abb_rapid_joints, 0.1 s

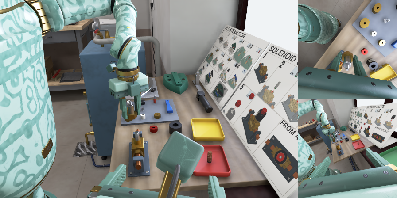R joints 17 55 2 111 -87 87 -82, 434 -248 236, 17 92 -36, 98 -20 -4, 110. L joints 108 44 -119 131 104 -81 50, 356 173 101, -1 0 -100, 87 49 -1, 35. Torso joints 297. Camera 421 -467 465, -1 90 -45, 100 -1 -5
T_ROB_R: MoveAbsJ [17.2,55.4,1.6,111.5,-86.6,87.4,-81.9], vmax, fine, tool0;
T_ROB_R: g_MoveTo 110.0;
T_ROB_L: MoveAbsJ [108.2,43.8,-118.7,131.3,103.8,-81.3,50.4], vmax, fine, tool0;
T_ROB_L: g_MoveTo 35.2;
Set_torso [296.9];

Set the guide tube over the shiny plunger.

T_ROB_L: MoveAbsJ [112.7,33.8,-117.0,127.0,111.3,-80.0,73.7], vmax, fine, tool0;
T_ROB_L: g_MoveTo 25.1;
